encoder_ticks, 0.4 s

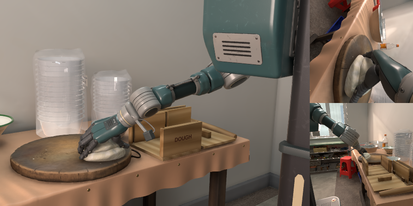R joints 50 29 -89 99 8 -46 15, 526 41 49, 53 -20 -83, 36 93 0, 96, tips 14 -37 106, 20 107 123, 3 102 125, -13 98 121, -28 96 106. Torso joints 697. Base. Camera -352 757 446, 66 -72 -21, -73 -68 2
2616,2380,1031,3173,2142,1521,2219,96,14,-37,106,20,107,123,3,102,125,-13,98,121,-28,96,106,697,0,0,2048

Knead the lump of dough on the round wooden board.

2594,2382,1058,3172,2132,1509,2259,69,15,3,125,21,82,129,4,86,125,-12,95,122,-28,98,106,697,0,0,2048
